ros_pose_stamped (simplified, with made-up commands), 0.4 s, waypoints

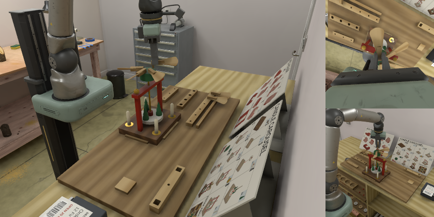R 505 -13 1135, 3 5 -100, 45 -89 -3, 10. Base. Camera 903 -687 1381, -42 77 -48, 88 48 -1
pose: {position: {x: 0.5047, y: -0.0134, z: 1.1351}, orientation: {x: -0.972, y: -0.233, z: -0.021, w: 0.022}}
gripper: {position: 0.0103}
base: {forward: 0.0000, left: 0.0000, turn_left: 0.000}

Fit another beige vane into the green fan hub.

pose: {position: {x: 0.5056, y: -0.0140, z: 1.1295}, orientation: {x: -0.972, y: -0.232, z: -0.008, w: 0.032}}
gripper: {position: 0.0003}
base: {forward: 0.0000, left: 0.0002, turn_left: 0.000}
